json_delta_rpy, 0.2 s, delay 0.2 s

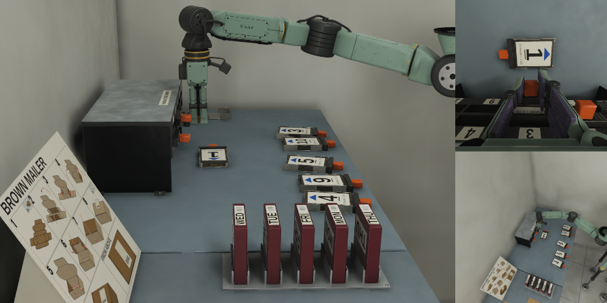R 862 152 122, -1 0 -100, -27 96 0, 23. Base. Camera 412 1647 549, 23 -92 -32, -97 -24 0

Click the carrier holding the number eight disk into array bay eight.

{"arm": {"position": {"x": 1.4, "y": 0.0, "z": -0.1}, "grip": 0.10}}
